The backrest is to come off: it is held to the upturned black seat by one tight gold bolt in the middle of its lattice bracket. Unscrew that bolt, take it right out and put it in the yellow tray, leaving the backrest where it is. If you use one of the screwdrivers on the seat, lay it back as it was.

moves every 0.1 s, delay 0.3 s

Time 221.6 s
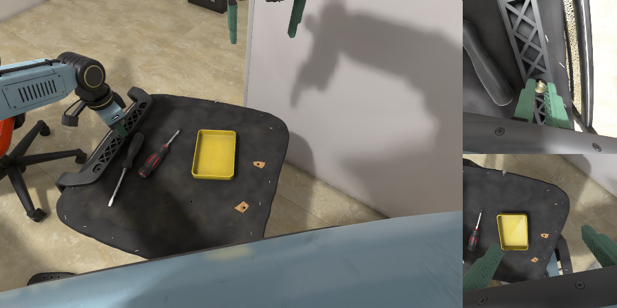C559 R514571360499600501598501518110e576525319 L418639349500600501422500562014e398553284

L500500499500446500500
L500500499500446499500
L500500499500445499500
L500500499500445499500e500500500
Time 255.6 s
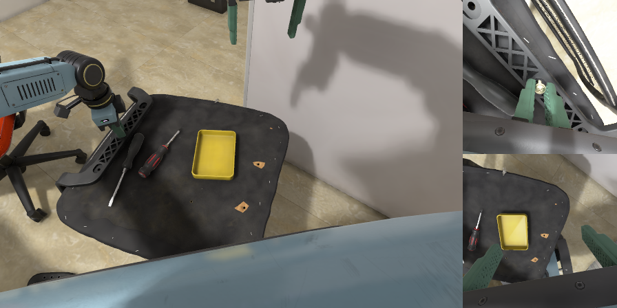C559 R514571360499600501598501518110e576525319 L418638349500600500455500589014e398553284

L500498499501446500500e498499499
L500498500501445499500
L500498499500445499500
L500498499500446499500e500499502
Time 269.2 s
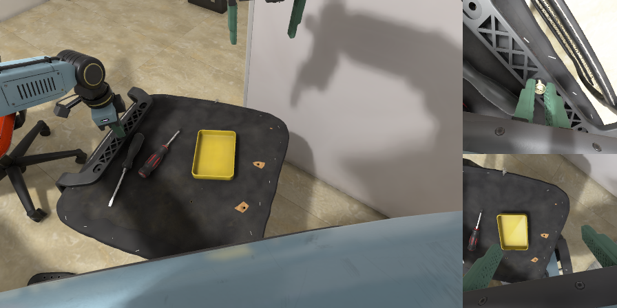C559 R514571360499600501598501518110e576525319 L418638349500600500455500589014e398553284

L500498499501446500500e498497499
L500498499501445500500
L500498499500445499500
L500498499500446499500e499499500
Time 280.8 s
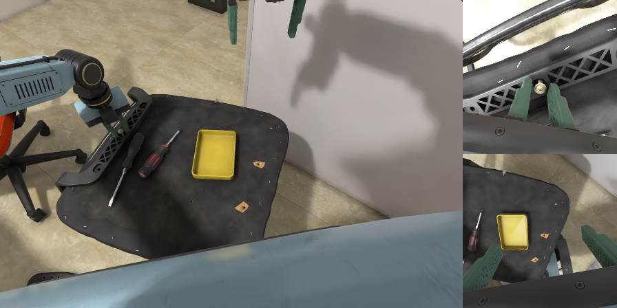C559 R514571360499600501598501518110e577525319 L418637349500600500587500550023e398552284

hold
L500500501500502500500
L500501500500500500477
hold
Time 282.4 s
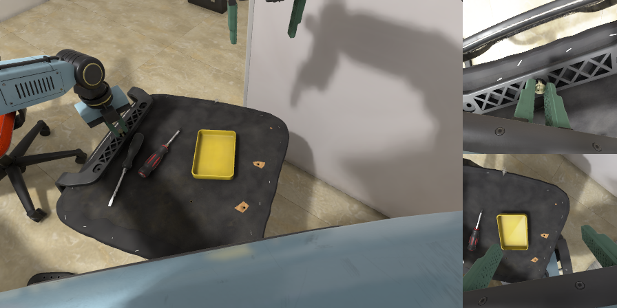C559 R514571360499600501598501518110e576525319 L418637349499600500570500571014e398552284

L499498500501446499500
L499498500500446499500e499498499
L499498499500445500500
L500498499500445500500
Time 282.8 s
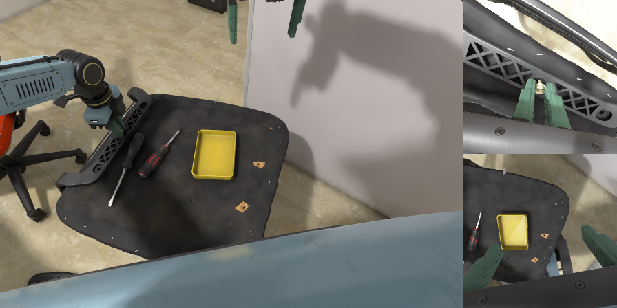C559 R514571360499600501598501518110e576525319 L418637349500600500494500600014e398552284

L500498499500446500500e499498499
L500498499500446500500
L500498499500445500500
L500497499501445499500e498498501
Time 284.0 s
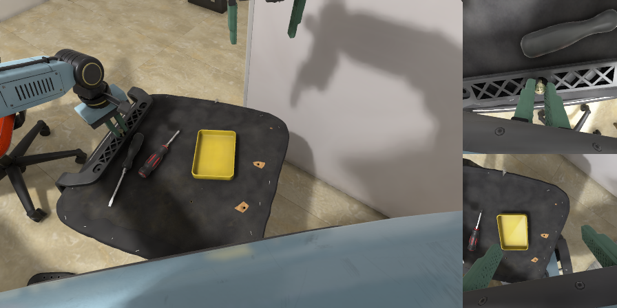C559 R514571360499600501598500518110e577525319 L418637349500600500445500416014e398553284

L500496500500445500500
L500496500500445500500
L500496500501450500500
L500496500501469500500e498496500
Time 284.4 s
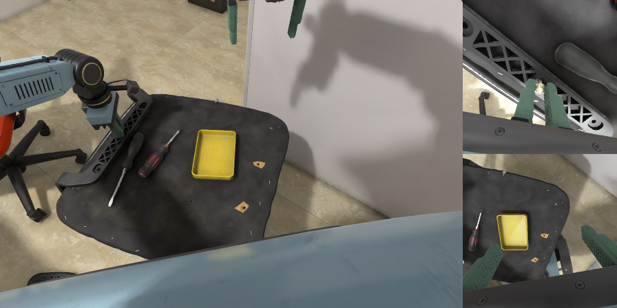C559 R514571360499600501598501518110e577525319 L418637349500600500525500403014e397553283

hold
L500496500500498500500
hold
L500496500500504500510
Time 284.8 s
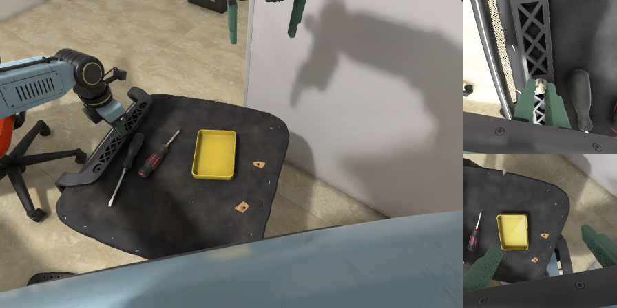C559 R514571360499600501598500518110e577525319 L418637349500600500581500441014e397553283

L500496500500524500509
L500497500500545500500
L501501499500553501500
L500502499500554501500e500498501
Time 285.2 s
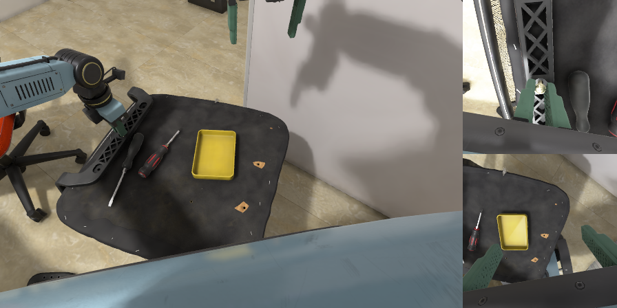C559 R514571360499600501598500518110e577525319 L418637349500600500581500441018e397553283

L500501500499555500500
L500500501499555500500
L500501500500554501500
L500500499500554501500e500497502
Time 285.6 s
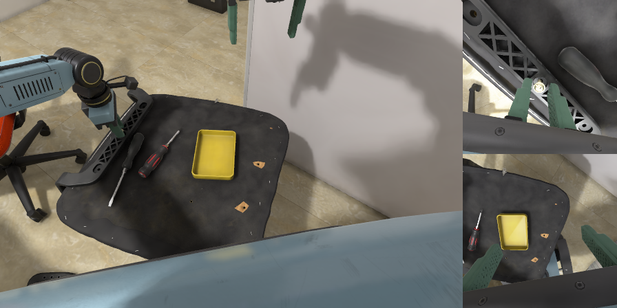C559 R514571360499600501598501518110e576525319 L418636349500600500519500402023e397553283

L500500500499555500500
L500500501500555500500
L501501500500554500500
L500500500500554501500e500497501
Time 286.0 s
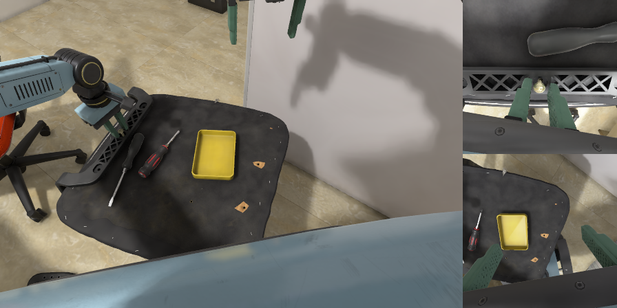C559 R514571360499600501598500518110e577525319 L418637349500600500440500420023e397552284

L500500500499554501500
L500500500499555501500
L500501500500555500500
L500500500500554500500e500498501
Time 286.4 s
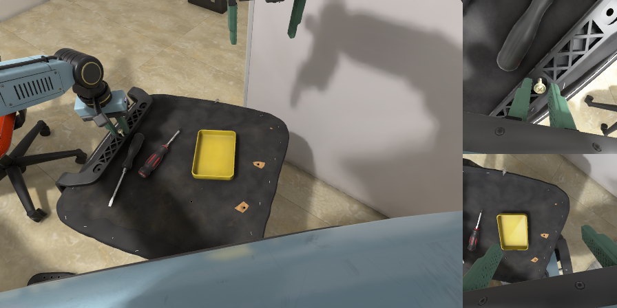C559 R514571360499600501598501518110e577525319 L418637349500600500400500491023e397552284

L500500500500554501500
L500500500500555501500
L500501499499554501500
L500500500499554500500e501498501
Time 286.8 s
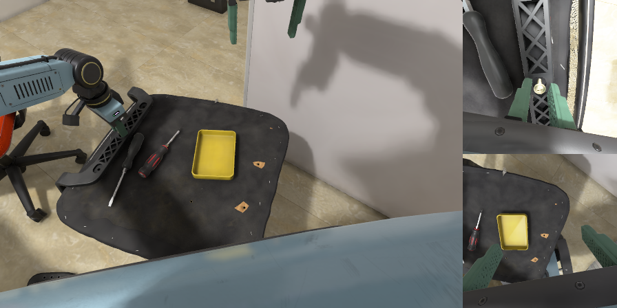C559 R514571360499600501598501518110e577525319 L418637349500600500426500568023e397552284

L500500501500555500500
L500500501500555501500
L500500499500554501500
L500500500500554500500e500497502
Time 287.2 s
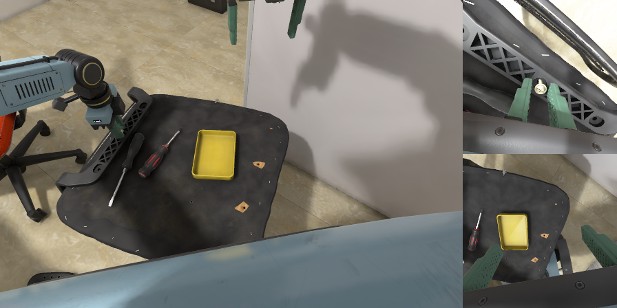C559 R514571360499600501598501518110e576525319 L418637349500600500501500600023e398552284

L499501500499554500500
L500500500500554501500
L500501499500555501500
L500500500500551500500
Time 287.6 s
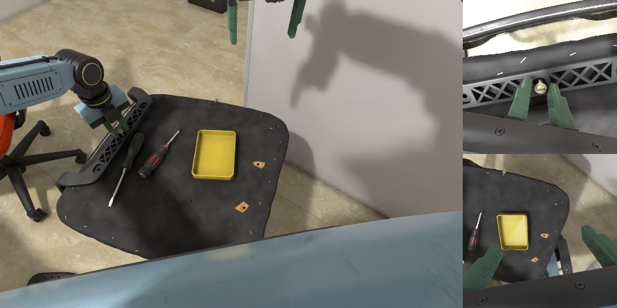C559 R514571360499600501598500518110e577525319 L418637349500600500575500566023e397551284

L500500501500531500500e501498501
L500500500500510500500
hold
L500500500500500500477
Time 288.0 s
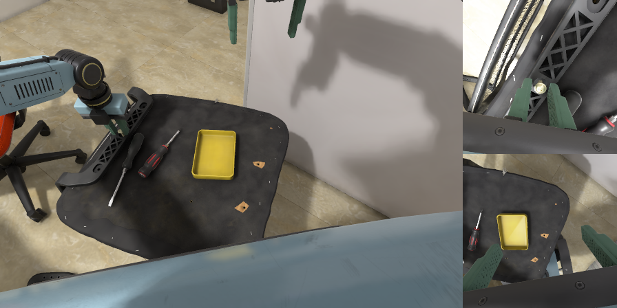C559 R514571360499600501598501518110e576525319 L418637349500600500600500491023e397552284

hold
L500500500
hold
L500500500500496500500
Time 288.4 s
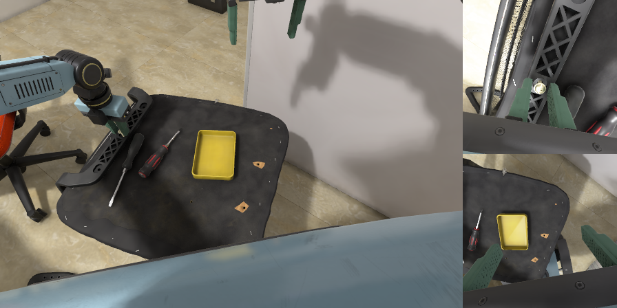C559 R514571360499600501598500518110e577525319 L418637349500600500598500482016e398552284

L500500500500477500500
L500500500500456500500
L500500500500447499500e500499501
L500499500500446499500
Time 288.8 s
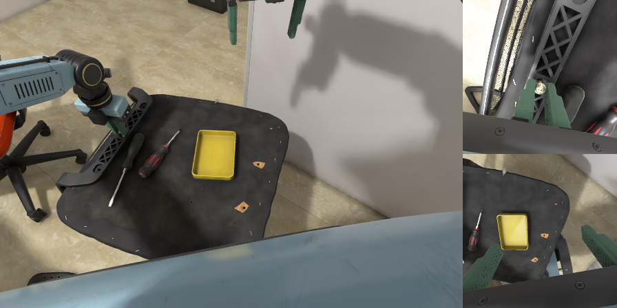C559 R514571360499600501598501518110e576525319 L418637349500600500599500484014e398552284

L499499500500446500500
L499499500501446500500
L499499500501446499500e499499500
L499499500501445499500
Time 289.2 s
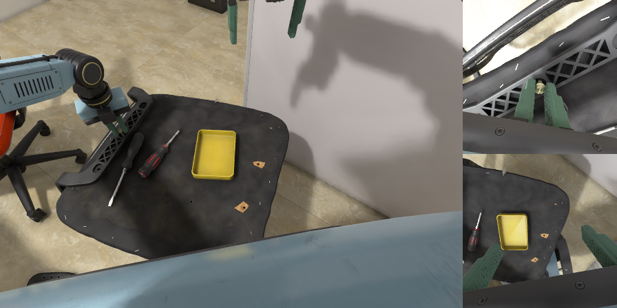C559 R514571360499600501598501518110e576525319 L418637349500600500583500555014e398551284

L499499500500445500500
L499499500500446500500
L499499500501446499500e498498500
L499498499501445499500
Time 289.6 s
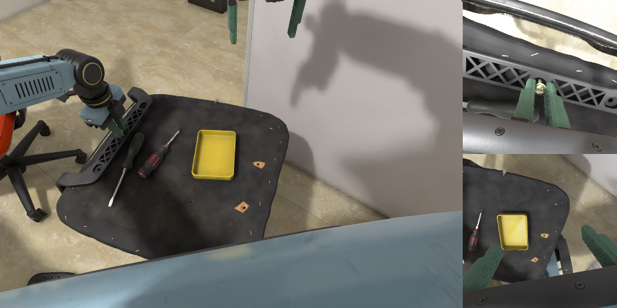C559 R514571360499600501598501518110e576525319 L418637349500600500515500599014e398552284

L499498499500445500500
L499498499500446500500
L500498499500446500500e499498499
L500498499500445500500
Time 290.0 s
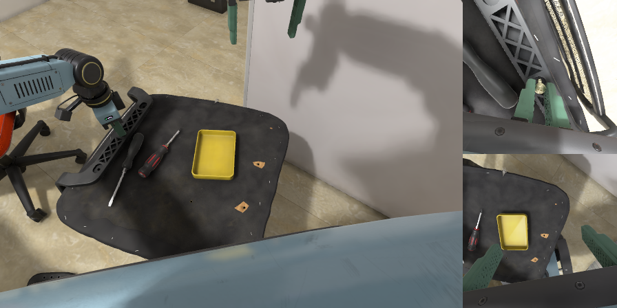C559 R514571360499600501598501518110e576525319 L418637349501600500437500578014e397552284

L500498499500445500500
L500498499500446500500e500498500
L500498499500446499500
L500497499500446499500
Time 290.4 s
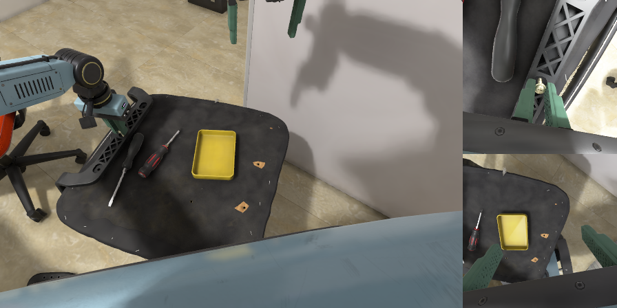C559 R514571360499600501598501518110e577525319 L418637349500600500400500505014e398552284

L500497499500445500500e499498500
L500497499501445500500
L500497499501446499500
L500497499500446499500e499499500
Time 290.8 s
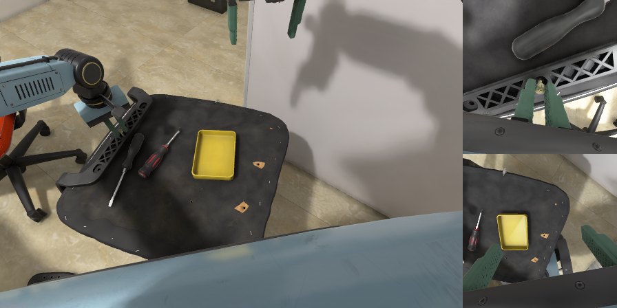C559 R514571360499600501598500518110e577525319 L418637349500600500429500430014e398553284

L500497499500446499500
L501497500501446500500
L500497500501445500500e499498500
L501496500501449499500
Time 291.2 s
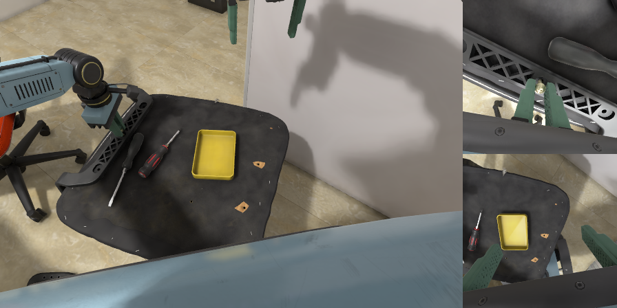C559 R514571360499600501598500518110e577525319 L418637349500600500505500400014e397553284

L500496500500469500500
L500497500500489500500
hold
hold
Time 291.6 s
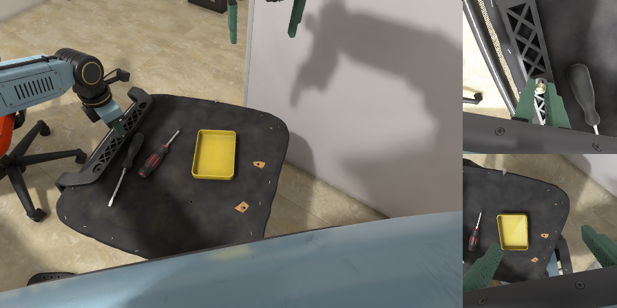C559 R514571360499600501598501518110e577525319 L418637349500600500576500435014e397553283

L500497500500524500510
L500497500500547500509
L500497500500554501500e500495502
L500501499500554501500
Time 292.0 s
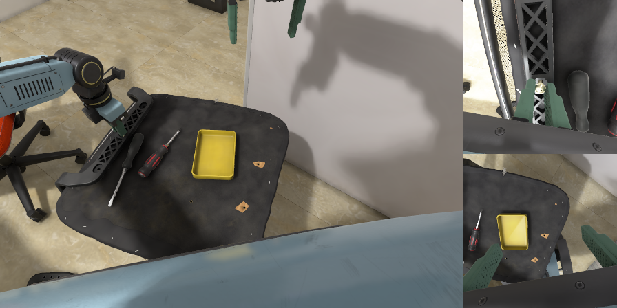C559 R514571360499600501598500518110e577525319 L418637349500600500582500442014e397553283

L501501500499554500500
L500501500499555500500
L500501500500555501500e500498501
L500501499500554501500
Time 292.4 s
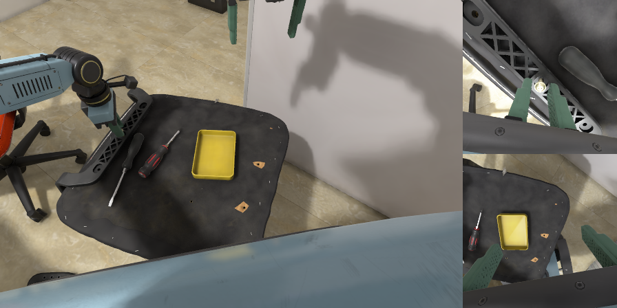C559 R514571360499600501598501518110e576525319 L418636349500600501519501402023e397552283

L500500500499554501500
L500500500499554500500
L500500500500555500500e500498501
L499501500500555501500
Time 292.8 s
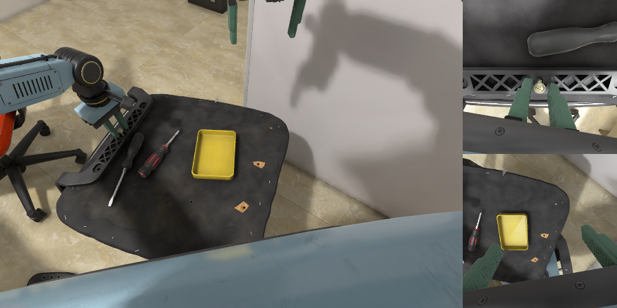C559 R514571360499600501598500518110e576525319 L418636349500600500440500420023e397552284

L500500500500554501500
L501501500499554500500
L500500500499555500500e501498501
L500500500500555501500
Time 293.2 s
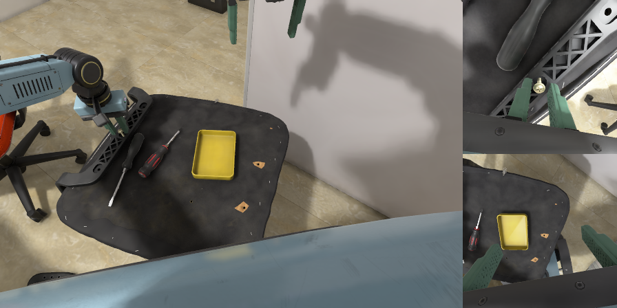C559 R514571360499600501598501518110e576525319 L418636349500600500400500491023e397552284

L500500500500554501500
L500501500499554500500e501499500
L500500500499554500500
L500500500500554501500
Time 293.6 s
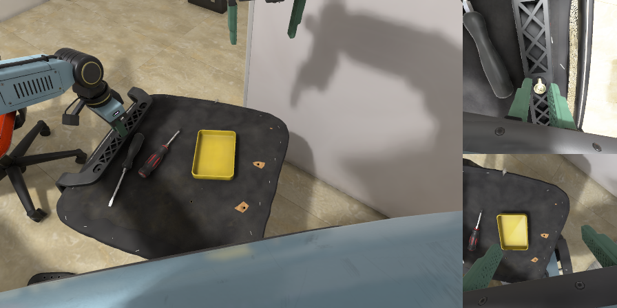C559 R514571360499600501598501518110e576525319 L418637349500600500427500568023e397552284

L500500500500555501500e499498499
L500500500500555500500
L500500500500554500500
L500501500500554501500e501499501
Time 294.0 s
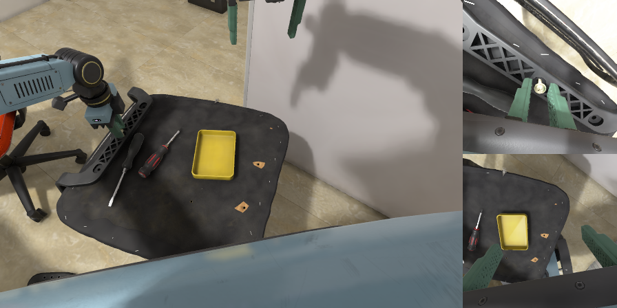C559 R514571360499600501598501518110e576525319 L418637349500600500501500600023e397552284

L500501500500554501500
L500500500499554500500
L499501500499555500500
L500500501500551500500e500498501
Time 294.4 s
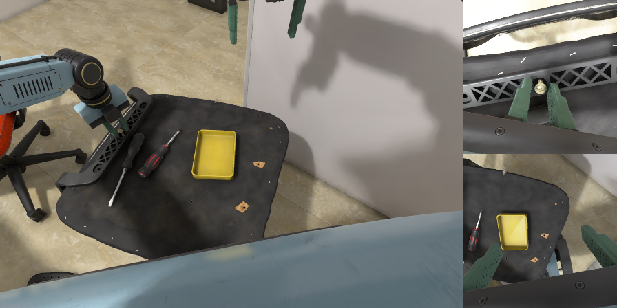C559 R514571360499600501598501518110e577525319 L418637349500600500575500566023e397552284

L500500500500531501500
L500499500500511500500
hold
L500501500500499500477
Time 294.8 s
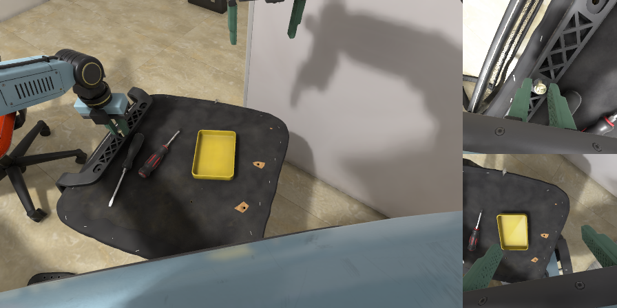C559 R514571360499600501598500518110e577525319 L418637349500600500600500491023e398552284

hold
hold
hold
L500500499500496500500
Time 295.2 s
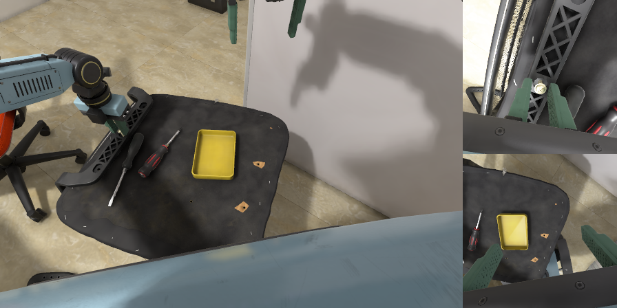C559 R514571360499600501598501518110e576525319 L418637349500600500598500482023e398551284

L500500499500477500500
L500499499500457500500
L500499499500447500500e500499500
L500499499500445499500
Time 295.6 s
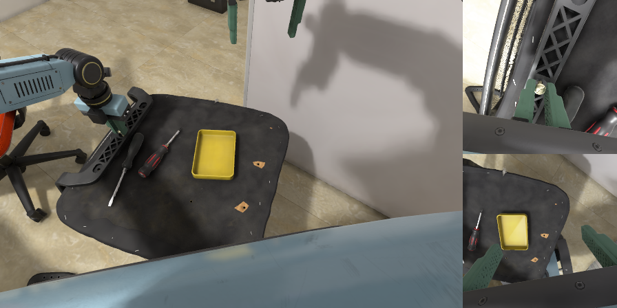C559 R514571360499600501598501518110e576525319 L418637349500600500599500484014e398551284

L500499499500445499500
L500499499500445500500e500498500
L500499499501445500500
L500499500501445499500
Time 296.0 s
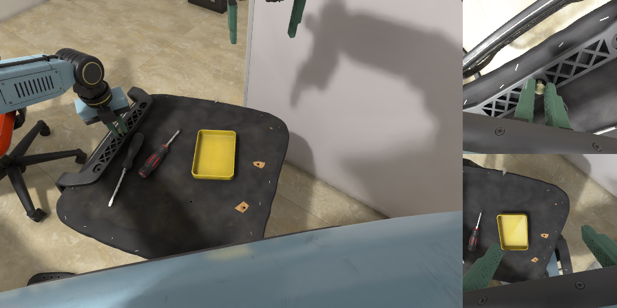C559 R514571360499600501598501518110e576525319 L418637349500600500584500555014e398552284

L500498499500446499500e499499500
L500498500500446499500
L500498500501445499500
L500498500501445500500e499498499
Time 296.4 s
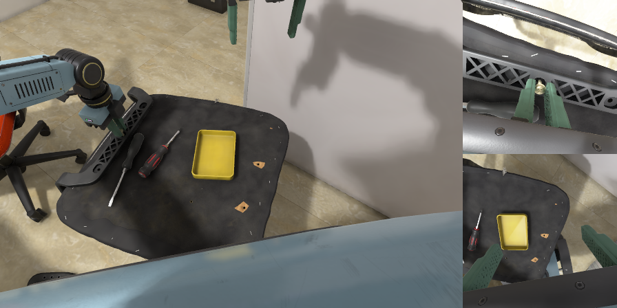C559 R514571360499600501598501518110e577525319 L418637349500600500515500599014e398552284

L500498500500446500500
L500498500500446499500
L500498500501445500500e498498498
L500498500501445500500
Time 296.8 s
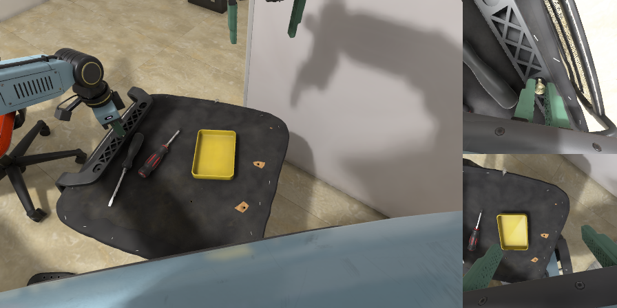C559 R514571360499600501598501518110e577525319 L418637349500600500437500578014e398552284

L500497500500446499500
L500497500500446499500e499498500
L500497500501446500500
L500497500501446500500
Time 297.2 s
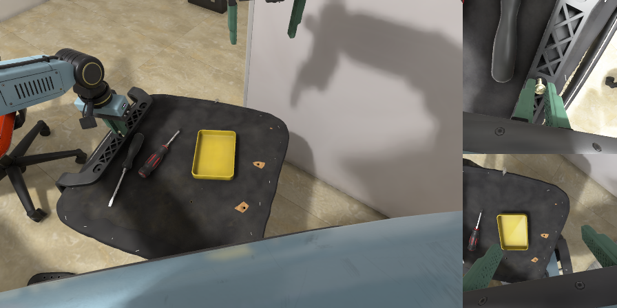C559 R514571360499600501598501518110e576525319 L418637349500600500400500505014e397552284

L500499500500445499500e500499500
L500500500500445499500
L500499500501446500500
L500500500501446500500
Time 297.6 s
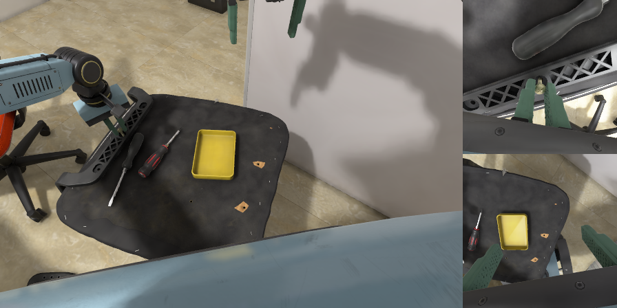C559 R514571360499600501598501518110e576525319 L418636349500600500429500430014e397552284

L500500500500446499500e500499500
L500500500500446499500
L500499500500445500500
L500500500500449500500
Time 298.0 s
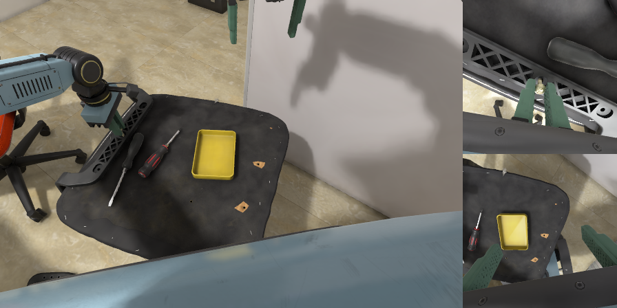C559 R514571360499600501598501518110e576525319 L418636349500600500504500400014e397552283

L500500500501469500500
hold
L500500500500498500500
hold
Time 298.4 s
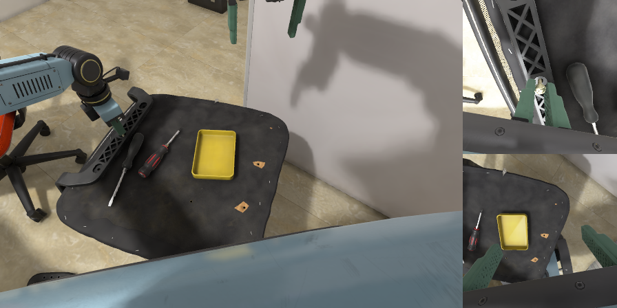C559 R514571360499600501598501518110e576525319 L418636349500600500576500434014e397553283

hold
L500499500
L500496500
L500491500e497492500
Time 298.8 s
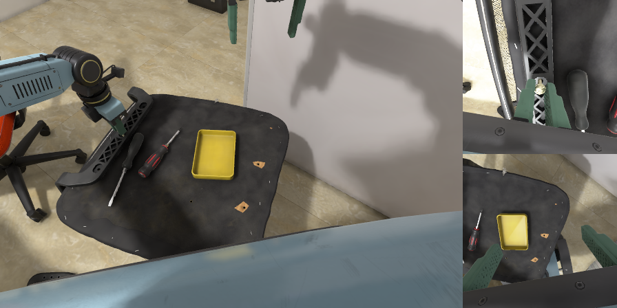C559 R514571360499600501598501518110e576525319 L418636349500600500582500442014e397553283

L500487499e495491499
L502483499e494489498
L505481499501501499500e493492498
L511486498501501498500e493509491
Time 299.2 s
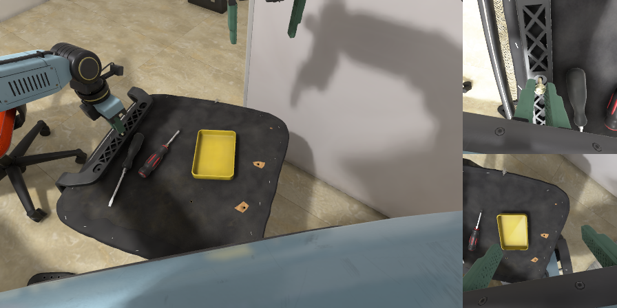C559 R514571360499600501598501518110e576525319 L418633349500600500581500442014e396552283

L516491497502501497500e497531487
L515494497503500497500e501542484
L512494497503499498500e504537486
L520496495504500497500e510539485
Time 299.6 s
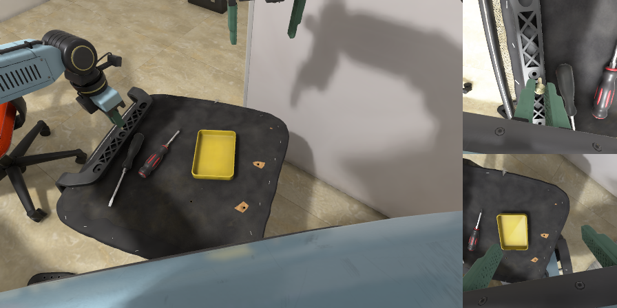C559 R514571360499600501598501518110e576525319 L421626348502600502581500441014e393551281

L532498493507501495500e518547482
L537500491509500494500e523549479
L544500490510500493500e530549477
L552500488512500491500e537548475
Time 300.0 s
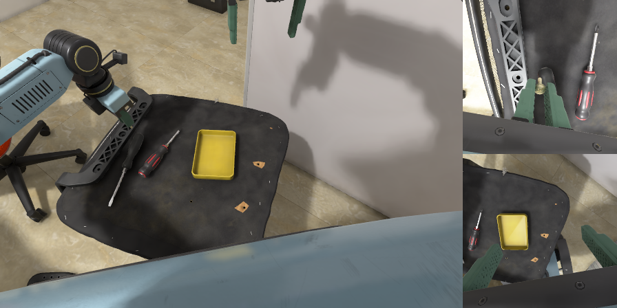C559 R514571360499600501598501518110e576525319 L429623346507599508581500441014e395568275

L556500487513500490500e539543472
L556500486513500490500e539537472
L555499486513500490500e539531471
L555498486513500491500e541527469
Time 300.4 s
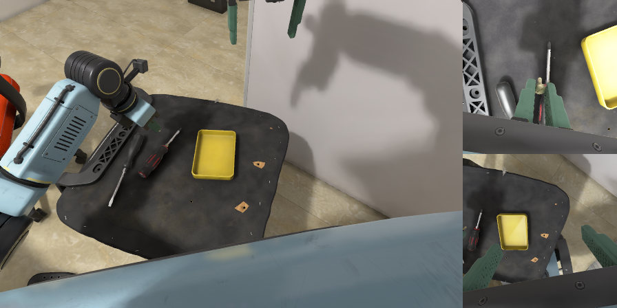C559 R514571360499600501598501518110e576525319 L449624342518595525581500442014e408589265

L552499487512500491500e547523467
L548502489511500491500e552520464
L537505492509500493500e545513468
L525508494506500496500e532507475
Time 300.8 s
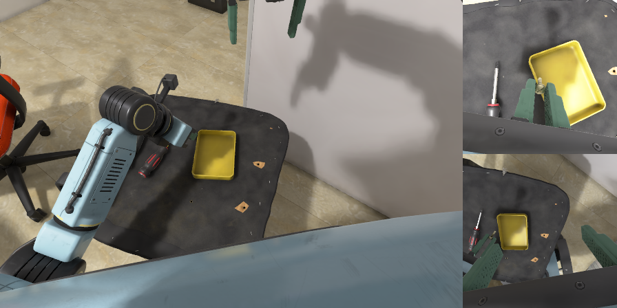C559 R514571360499600501598501518110e576525319 L473624336530585542581500442014e426603252

L513509497503500498500e520503483
L505509499e512502490
L501505500e506501495
hold
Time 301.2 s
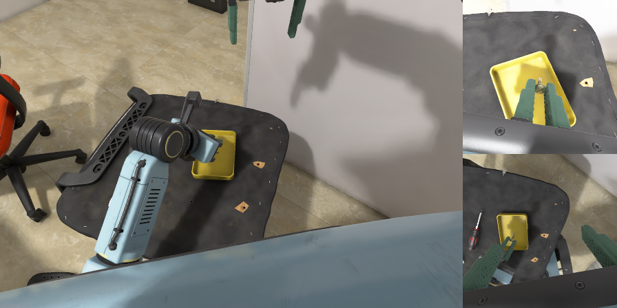C559 R514571360499600501598501518110e576525319 L487627332537577552581500442014e445610239

L500500500501500500500
hold
L500500500500500500500
hold
